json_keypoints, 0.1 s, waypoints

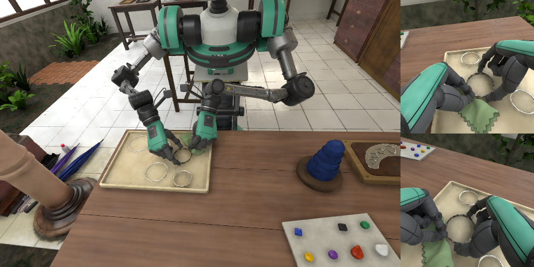R 561 -126 21, -5 49 -87, 100 10 0, 40, tips 15 9 124, 15 85 125, 6 44 67, -10 41 60, -21 40 54. L 532 -86 23, 13 -48 -87, -97 -25 0, 0, tips 10 -42 123, 20 -44 123, 6 -45 63, -10 -43 56, -22 -42 51. Base. Camera 951 39 515, -70 -14 -70, -11 99 -9
{"right": {"points": [567.2, -185.8, 125.2, 531.3, -129.4, 21.1, 591.3, -123.4, 21.1], "thumb": [15.3, 9.3, 124.4], "index": [15.1, 85.2, 125.1], "middle": [6.4, 43.9, 66.9], "ring": [-9.9, 41.2, 60.1], "little": [-21.2, 40.4, 54.3]}, "left": {"points": [516.1, -27.7, 126.7, 522.0, -88.1, 22.7, 541.4, -83.0, 22.8], "thumb": [10.2, -42.0, 123.5], "index": [19.9, -44.5, 123.5], "middle": [6.3, -44.8, 63.1], "ring": [-9.8, -42.9, 55.9], "little": [-21.6, -42.0, 50.7]}, "base": [0.0, 0.0, 0.000]}

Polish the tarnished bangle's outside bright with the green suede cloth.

{"right": {"points": [568.1, -183.8, 124.0, 539.0, -127.2, 19.7, 584.6, -122.7, 19.5], "thumb": [14.9, 13.7, 124.2], "index": [15.0, 80.1, 125.3], "middle": [6.4, 43.9, 67.6], "ring": [-10.5, 41.3, 60.3], "little": [-20.8, 40.5, 54.2]}, "left": {"points": [545.5, -14.6, 125.7, 540.2, -74.6, 21.5, 560.1, -72.9, 21.4], "thumb": [16.3, -52.6, 119.9], "index": [19.5, -35.8, 119.6], "middle": [6.3, -44.8, 63.0], "ring": [-10.1, -42.7, 55.8], "little": [-21.0, -40.8, 51.7]}, "base": [0.1, 0.1, 0.000]}
